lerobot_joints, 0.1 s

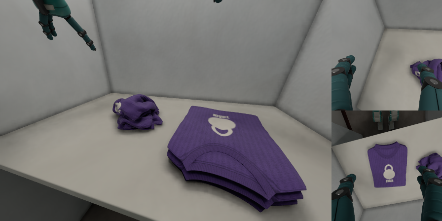R joints 108 34 -54 82 101 -112 -15, 440 -12 369, 1 0 -100, 0 100 0, 126, tips 0 -75 146, 12 74 147, -12 74 147. L joints -16 123 22 98 -99 62 -44, 489 570 332, 49 46 -74, 40 -87 -28, 126, tips 0 75 145, 12 -74 147, -12 -74 147. Torso joints 480. Base. Head 25 25. Camera 192 39 268, 82 38 -42, 42 -91 0
{"right_j1.pos": 108.3, "right_j2.pos": 34.2, "right_j3.pos": -54.4, "right_j4.pos": 81.8, "right_j5.pos": 100.8, "right_j6.pos": -112.4, "right_j7.pos": -14.7, "right_grip.pos": 100, "right_thumb_x.pos": 0.0, "right_thumb_y.pos": -74.9, "right_thumb_z.pos": 145.6, "right_index_x.pos": 11.5, "right_index_y.pos": 73.6, "right_index_z.pos": 146.7, "right_middle_x.pos": -11.5, "right_middle_y.pos": 73.6, "right_middle_z.pos": 146.7, "left_j1.pos": -15.9, "left_j2.pos": 122.9, "left_j3.pos": 22.1, "left_j4.pos": 98.1, "left_j5.pos": -99.5, "left_j6.pos": 61.6, "left_j7.pos": -43.6, "left_grip.pos": 100, "left_thumb_x.pos": 0.0, "left_thumb_y.pos": 75.1, "left_thumb_z.pos": 145.5, "left_index_x.pos": 11.5, "left_index_y.pos": -74.1, "left_index_z.pos": 146.5, "left_middle_x.pos": -11.5, "left_middle_y.pos": -74.1, "left_middle_z.pos": 146.5, "t1.pos": 480.1, "forward.pos": 0.0, "left.pos": 0.0, "turn_left.pos": 0.0, "pan.pos": 24.9, "tilt.pos": 25.0}

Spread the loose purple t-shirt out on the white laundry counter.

{"right_j1.pos": 108.2, "right_j2.pos": 34.1, "right_j3.pos": -54.5, "right_j4.pos": 81.7, "right_j5.pos": 100.7, "right_j6.pos": -112.4, "right_j7.pos": -14.8, "right_grip.pos": 100, "right_thumb_x.pos": 0.0, "right_thumb_y.pos": -74.9, "right_thumb_z.pos": 145.6, "right_index_x.pos": 11.5, "right_index_y.pos": 73.6, "right_index_z.pos": 146.8, "right_middle_x.pos": -11.5, "right_middle_y.pos": 73.6, "right_middle_z.pos": 146.8, "left_j1.pos": -8.0, "left_j2.pos": 119.0, "left_j3.pos": 13.2, "left_j4.pos": 99.1, "left_j5.pos": -99.9, "left_j6.pos": 63.5, "left_j7.pos": -45.3, "left_grip.pos": 100, "left_thumb_x.pos": 0.0, "left_thumb_y.pos": 75.1, "left_thumb_z.pos": 145.5, "left_index_x.pos": 11.5, "left_index_y.pos": -74.1, "left_index_z.pos": 146.5, "left_middle_x.pos": -11.5, "left_middle_y.pos": -74.1, "left_middle_z.pos": 146.5, "t1.pos": 480.9, "forward.pos": 0.0, "left.pos": 0.3, "turn_left.pos": 0.0, "pan.pos": 24.9, "tilt.pos": 24.9}
